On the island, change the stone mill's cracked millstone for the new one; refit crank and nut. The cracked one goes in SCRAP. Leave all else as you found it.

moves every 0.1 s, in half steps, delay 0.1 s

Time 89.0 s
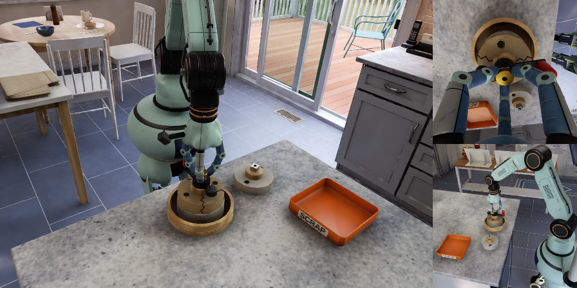C533 R495623405500600500507500600024t500480647i517511646m483510647e480513476

Rt500505498i495495497m507497497
R500500500500502500500t500499500i499500500m501500500
R500500500500504500500t500498500i502501500m498501500
R498500500500512500500t500496500i503502500m496502500
R498500500500546500500t500496500i504502500m496502500
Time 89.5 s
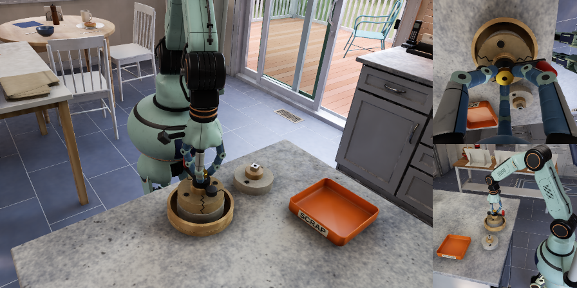C533 R495622405500600500508500600027t500478647i518511647m481510647e480513477

R500500500500584500500
R502500500500602500500i502501500m498501500
R500500500500606500500i501500500
R500500500500606502500i501500500
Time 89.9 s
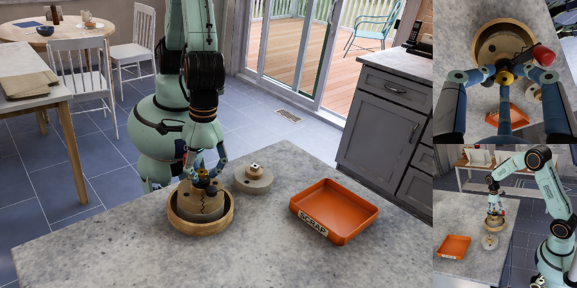C533 R495622405500600500558500581035t500474647i521513647m478512647e480513477

R500500500500606502500m500501500
R500500500500606500500
R500500500500606500500
R500500500500606500500
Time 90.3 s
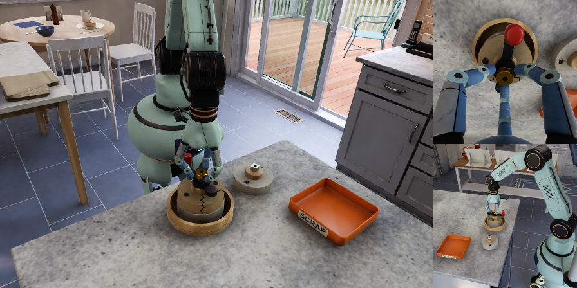C533 R495622405500600500599500515036t500474647i522513647m477513647e480513477

R500500500500606500500
R500500500500606500500
R500500500500606500500
R500500500500606500500
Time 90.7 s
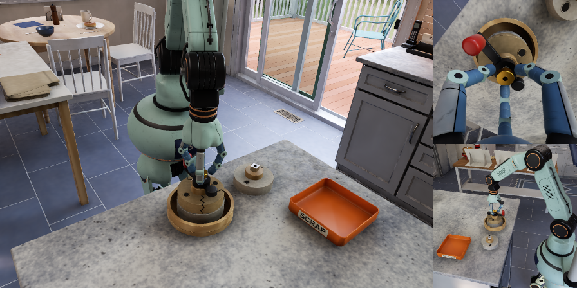C533 R495622405500600500579500439036t500474647i522513647m478513647e480513477

R500500500500606500500
R500500500500604500500
R500500500500604500500
R500500500500606500500
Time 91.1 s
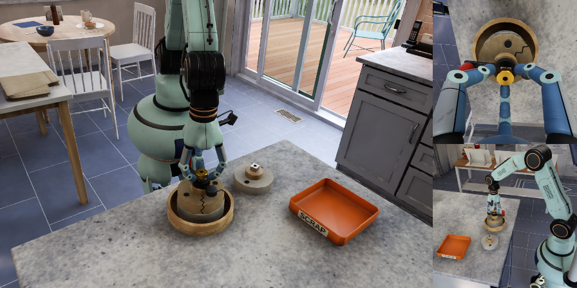C533 R495622405500600500521500402036t500474647i522513647m478513647e480513477

R500500500500606502500
R500500500500606502500
R500500500500606500500
R500500500498608500500
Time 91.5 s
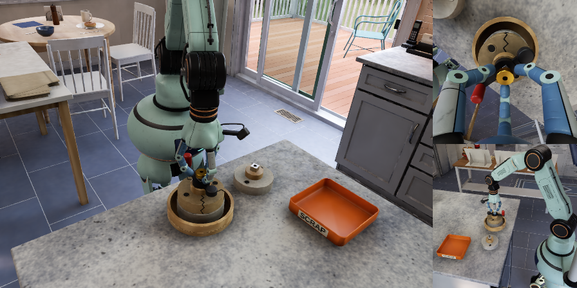C533 R495622405500600500437500423036t500474647i522513647m478513647e480513476

R500500500500606500500
R500500500500606500500
R500500500500606502500
R500500500500606502500
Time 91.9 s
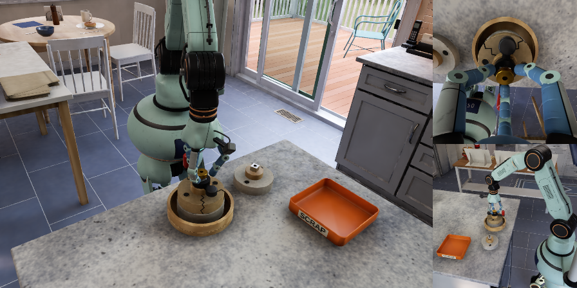C533 R495622405500600500400500492036t500474647i522513647m478513647e480513476

R500500500500606500500
R500500500500606500500
R500500500500600502500t500506500i496497500m505497500
R500500500500572502500
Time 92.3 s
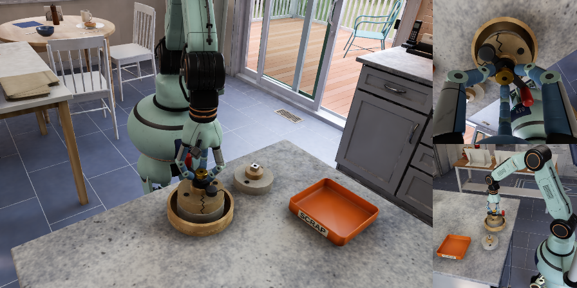C533 R495622405500600500425500567036t500474647i522513647m478513647e480513476

R500500500500540500500t500506500i496497500m505497500
R500500500500520500500t500501500i495497500m505497500
R500500502500500500500i495497500m501499499
R500500502500456500500t500505498i496498498m504497498
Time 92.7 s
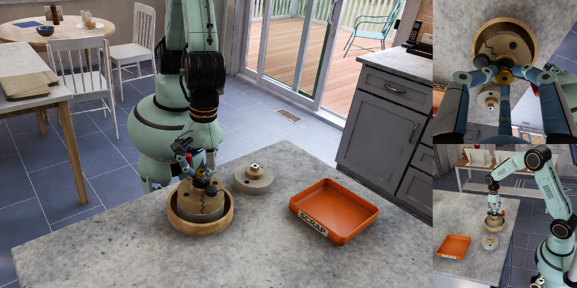C533 R495622405500600500455500590027t500479647i519510647m482511647e480513476

R500500500500414500500t500509497i492496496m508495496
R500500500500394500500t500513495i490494494m513493494
R500500500500390498500i489492493m514493493
R500500500500392498500t500512495i489492494
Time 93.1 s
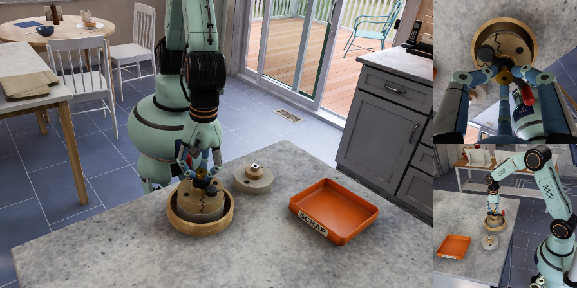C533 R495622405500600500416500554024t500479647i517510647m482510647e480513477

R500500500500392500500
R500500502500390500500
R500500502500392500500
R500498500500392500500
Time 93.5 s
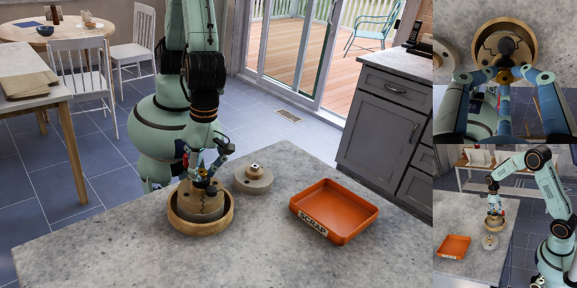C533 R495623405500600500403500475024t500480647i517510646m483510646e480513477

R500498500500392500500
R500500500502392498500
R500500500502392498500
R500498500500392500500
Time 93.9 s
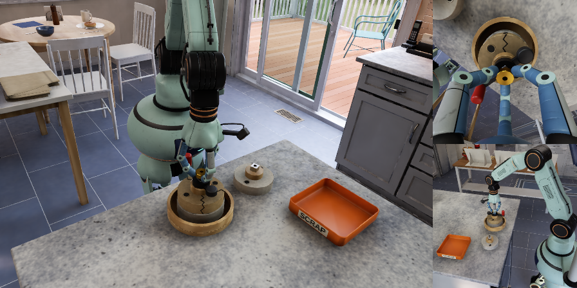C533 R495622405500600500452500412024t500480647i517510646m483510646e480513476

R500498502500392500500
R500500502500390500500
R500500500500390500500
R500498502500392500500i489491494m512491494
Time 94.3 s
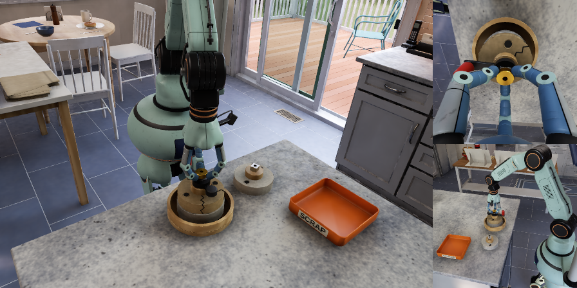C533 R495622405500600500532500405024t500480647i517511646m483511646e480513477

R500500502500392500500
R500500500502392500500
R500498500502392500500
R500500502500392498500
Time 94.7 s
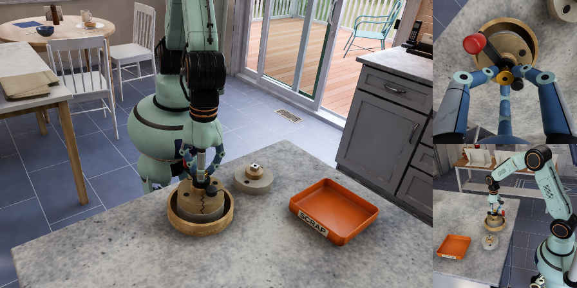C533 R495622405500600500591500459024t500480647i517510646m483510647e480513477

R500500502500392498500
R500498502500392500500
R500500500500390500500
R500500500500392500500
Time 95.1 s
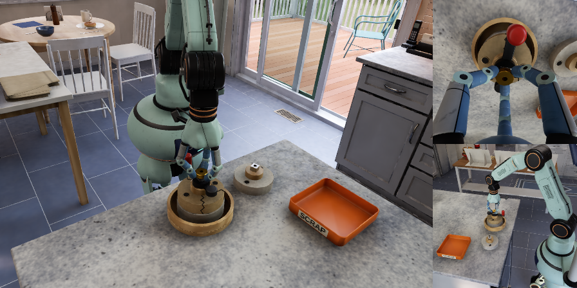C533 R495622405500600500592500539024t500480647i517510646m482510647e480513477

R500498502500392500500
R500500502500390500500
R500500500500398500500
R500500500500438500500i490490494m513493494
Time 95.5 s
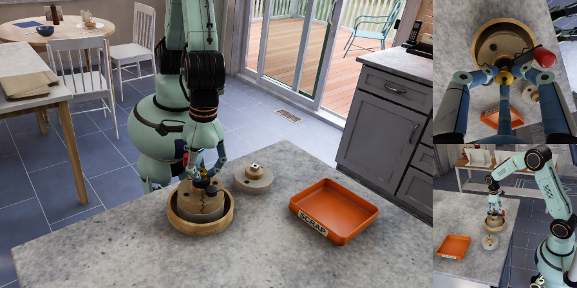C533 R495622405500600500544500590024t500480647i517510646m482510647e480513477

R500500502500476500500
Rt500510496i492491495m511494495
Rt500508496i493493496m509495496
Rt500507497i494495497m507496497
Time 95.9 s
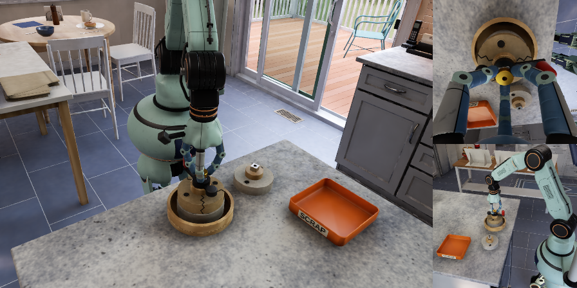C533 R495622405500600500506500600024t500480647i517509646m483510647e480513477

R500500500500502500500t500503499i498498499m502499499
R500500500500504500500t500499500i501501500m499501500
Rt500497500i503502500m497502500
R498500500500510500500t500495500i504503500m496502500
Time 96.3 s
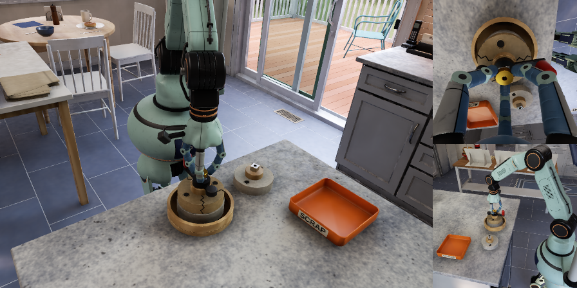C533 R495622405500600500508500600026t500478647i518510647m482511647e480513477

R498500500500546500500t500495500i504503500m495502500
R500500500500584500500t500497500m497502500
R500500500500602500500t500500499i501501500m498501500
R500500500500606502500
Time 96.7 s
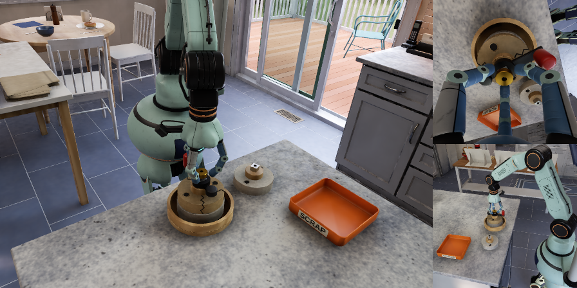C533 R494622405500600500540500592036t500473647i522513647m478513647e480513477

R500500500500604502500
R500500500500604500500
R500500500500606500500
R500500500500606500500
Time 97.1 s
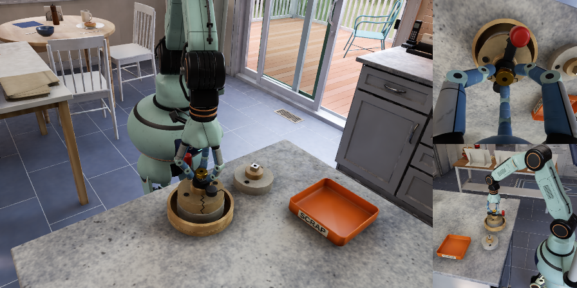C533 R494622405500600500594500535036t500474646i523513647m477513647e480513477

R500500498500604500500
R500500500500606500500
R500500500500606500500
R500500500500604500500
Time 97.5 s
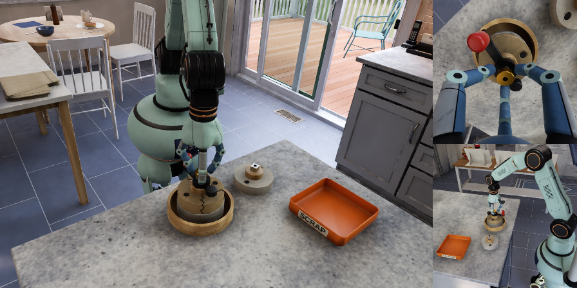C533 R494622405500600500586500448036t500474646i523513647m477513647e480513477

R500500500500606500500
R500500500500606500500
R500500500500604500500
R500500500500604500500
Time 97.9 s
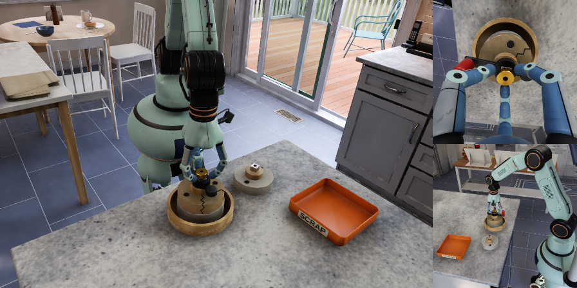C533 R495622405500600500523500403036t500474646i523513647m477513647e480513477

R500500500500604502500
R500500500500604502500
R500500500500606500500
R500500500500606500500
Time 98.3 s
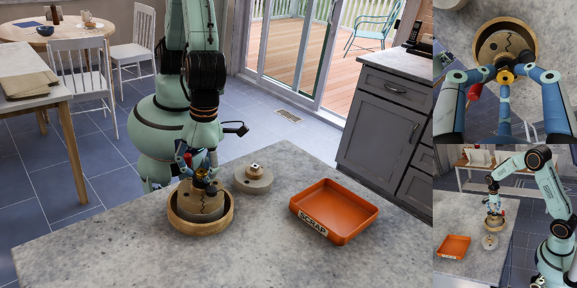C533 R495622405500600500446500416036t500474646i523513647m477513647e480513477

R500500500500606500500
R500500500500598500500t500504500i496498500m505497500
R500500500500572500500
R500500500500540502500t500504500i496498500m505497500
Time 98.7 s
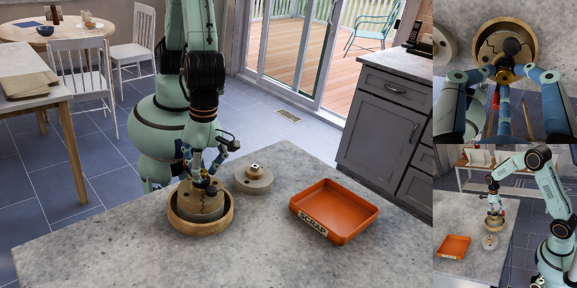C533 R495622405500600500403500475033t500476646i521512647m479512647e480513476

R500500500500518502500t500504500i495497500m505497500
R500500500498500500500t500499500m505497500
R500500500500456500500t500502499i496498498m504497498
R500500500500414500500t500507497i492495495m509495495
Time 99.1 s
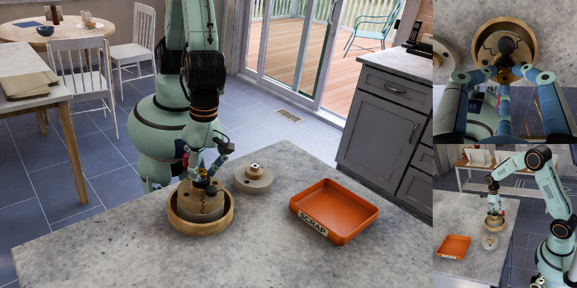C533 R495622405500600500401500486027t500478647i519511647m482510648e480513477

R502500500500396498500t500512495i487491492m514493492
R502500500500392498500
R500500500500392500500i488490493m514494493
R500498500500392500500
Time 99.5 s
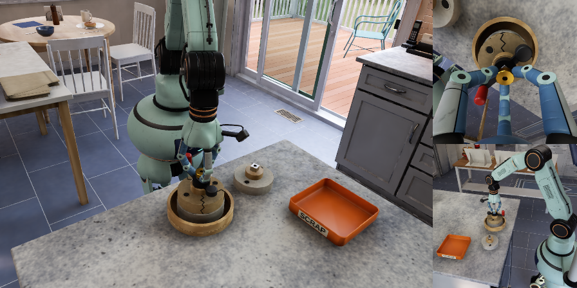C533 R494622405500600500443500418024t500480646i517512646m483509646e480513477

R502498500500392500500
R502498500500392500500i488489493
R500498502502392500500
R500498502502392500500
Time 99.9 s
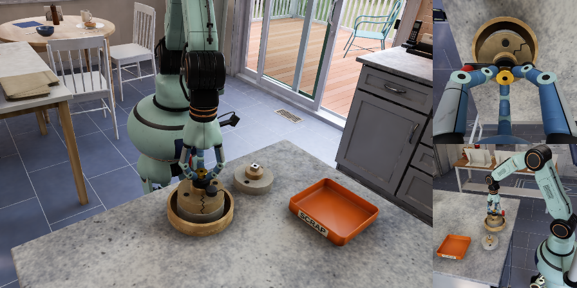C533 R494622405500600499522499402024t500480646i517511646m483509646e480513477

R500498502500390498500
R500498502500390498500
R500498502500392500500
R500498502500392500500
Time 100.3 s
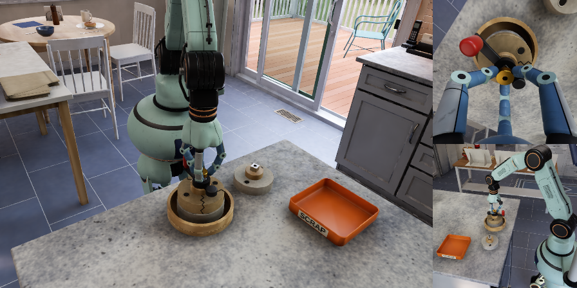C533 R495622405501600500587499450024t500480646i517511646m483509646e480513477

R499498504500392500500i489489493m514494493
R499498504500392500500
R500498502500392500500
R498496502502390500500
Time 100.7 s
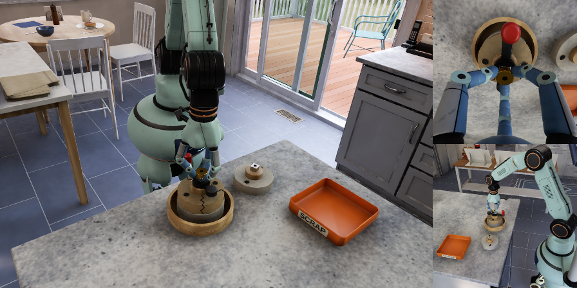C533 R495622405501600500598499519024t500480646i517511646m483509646e480513477

R498496502500390500500
R498496502500392500500
R498494502500392500500
R498494502500400500500
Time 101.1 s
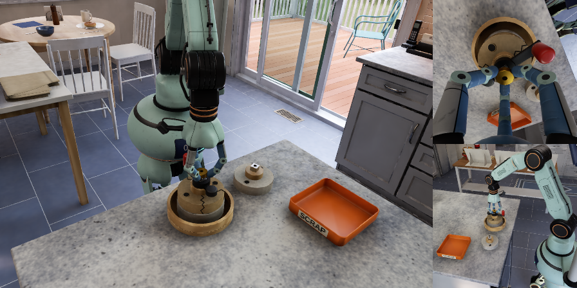C533 R495622405500600500543500590024t500480646i518510646m484509646e480513477

R498496502500438500500
R498500500500478500500
hold
hold
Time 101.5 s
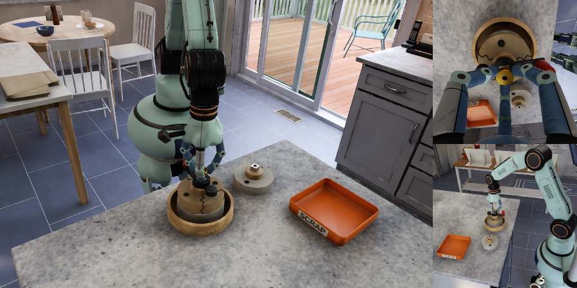C533 R495621405500600500506500600024t500479646i518510646m484510646e480512477

R498488500
R498476500
R500460502
R500450500
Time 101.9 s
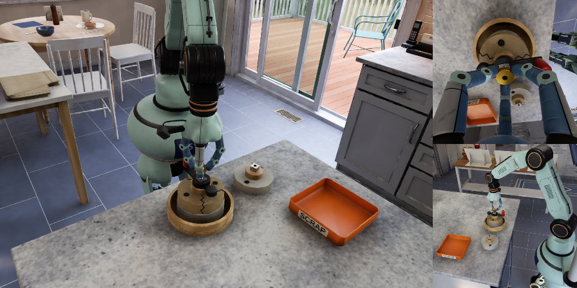C533 R494618405500600500507500600024t500479646i519509646m485510646e479512478

R500466500
Ri486491493m511494494
hold
hold
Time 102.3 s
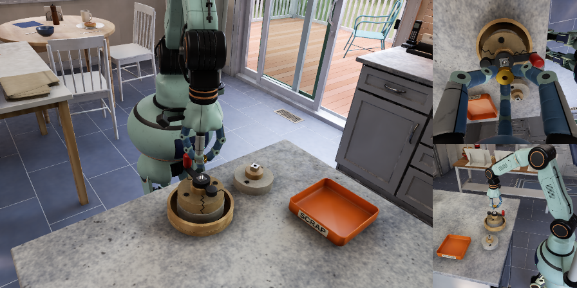C533 R494612405500600500507500600024t500479646i519509646m485510646e479510481

R522492490500498500500
R545486480500496500500
R567490470500494500500
R583496463500492500500
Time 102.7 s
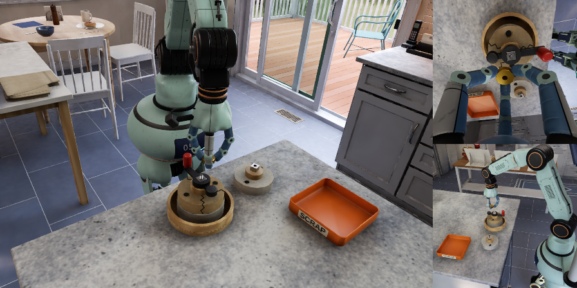C533 R501610402500600500505500600024t500479646i519509646m485510646e481511479

R592504459500492500500
R592510459500490500500
R592514459500490500500
R592518459498492498500i486492493m510493494
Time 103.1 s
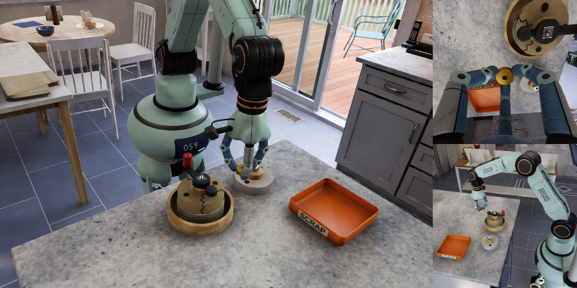C533 R521611394499600501498499600024t500479646i519509646m485510646e489519471

R587530462498492498500
R578544465498492500500
R563564472500494500500
R545582478500496498500
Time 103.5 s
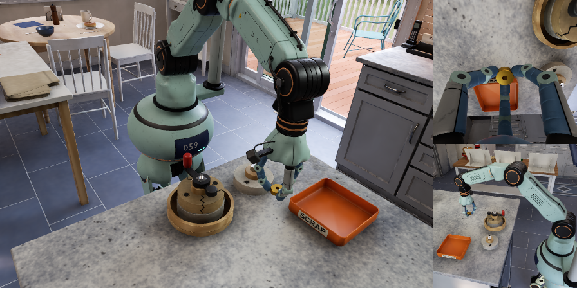C533 R539619386499600500492499600024t500479646i518510646m484509646e500532461

R525592489498498498500
R509596498
R500590500
R498578500
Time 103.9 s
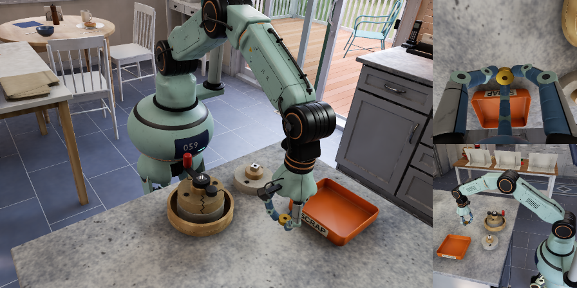C533 R544637384500600501490499600024t500479646i518510646m484509646e506543455

R498554500
R498532500
R498522502
R500518502
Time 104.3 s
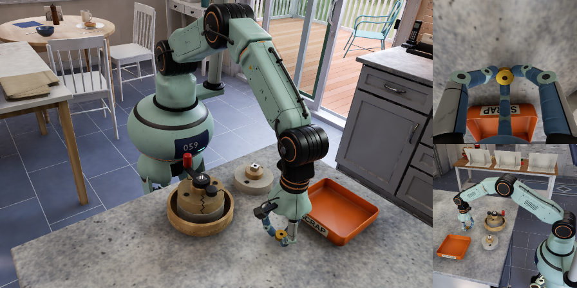C533 R544650384500600500490500600024t500479646i518510646m484509646e507548452

R500510500
hold
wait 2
R500500500t500505498i493495497m506497498
Rt500499500i499500500m501500500
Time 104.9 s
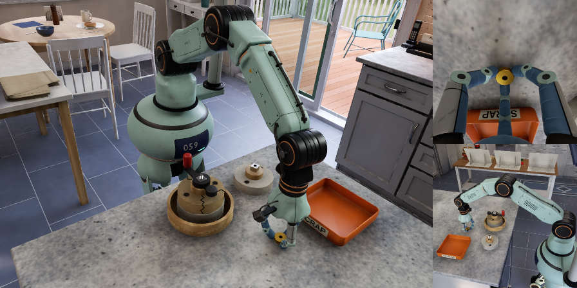C533 R544652384500600500490500600024t500479646i518510646m484509646e507549451

Rt500498500i502501500m498501500
Rt500496500i504502500m497502500
Rt500493500i506503500m492504500
Ri505503500m492504500
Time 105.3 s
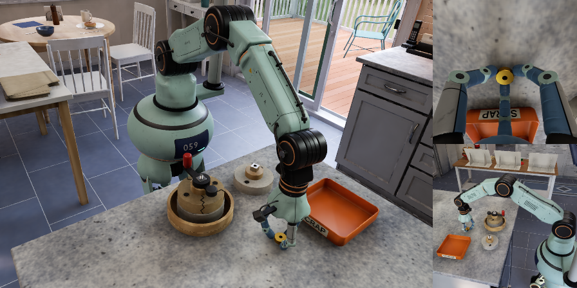C533 R544652384500600500490500600028t500477646i520511646m483510646e507549451

Rm494503500
Rt500499500
hold
hold
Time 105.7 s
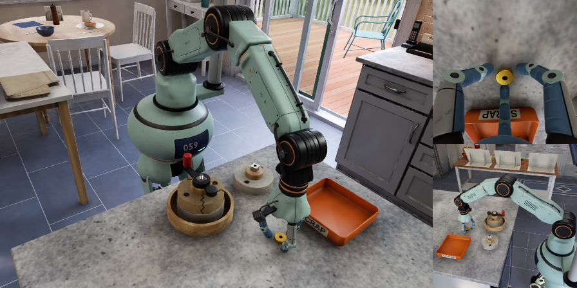C533 R544652384500600500490500600042t500471646i525514646m475514646e507549451

R500486500
R500470500t500495500i504503500m496503500
R500456500498504500500
R500444500496512499500
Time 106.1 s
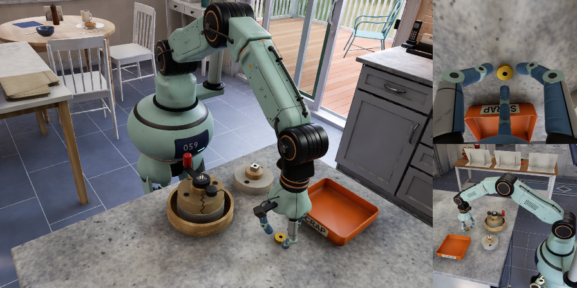C533 R544648384500600500491500600046t500469646i527515646m473515646e507548452

R500424502492522498500
R500404502489530496500
R497396504487534495500
R493398505487536493500
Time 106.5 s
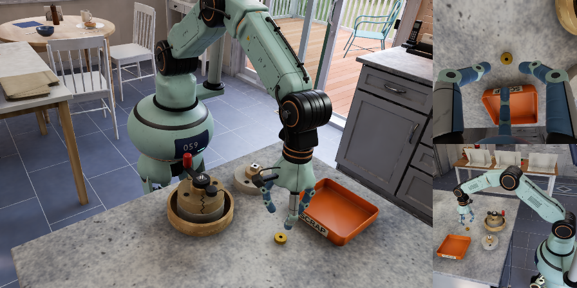C533 R544630384502600493509507599052t500466646i529517646m471517646e504537458

R481412513487536493500
R465430522489536494500
R444450534489536492500
R428470543490534490500
